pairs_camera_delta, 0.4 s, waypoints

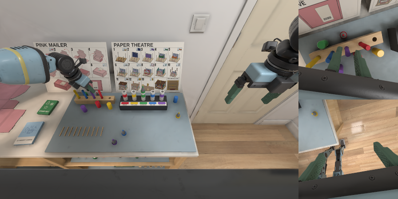R 313 0 390, 0 64 77, 100 0 0, 110. L -323 -53 673, 14 45 88, 86 38 -33, 28. Base. Head 0 50. Camera 1396, 0 -64 -77

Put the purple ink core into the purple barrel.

R: position x=+0 y=+0 z=+0 | L: grip=-19 | base forward=+0 left=+0 turn_left=+0.0
